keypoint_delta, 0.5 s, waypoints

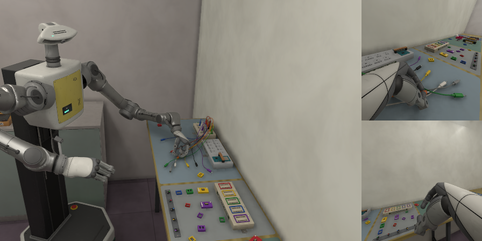R -221 621 860, 57 67 47, 81 -38 -44, 8, tips 17 33 122, 19 68 124, 7 46 80, -11 44 71. L 35 888 1415, -26 79 -56, -93 -4 37, 0, tips 18 -41 123, 19 -60 125, 7 -47 76, -11 -43 68. Base. Camera 901, 2 42 91, 100 -5 0

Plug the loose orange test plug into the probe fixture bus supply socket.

R500500500503498498496501502t500500501m500500500r500500500 L470499516494499501502499498t502486494i503512493m500500494r500499494 B500500500
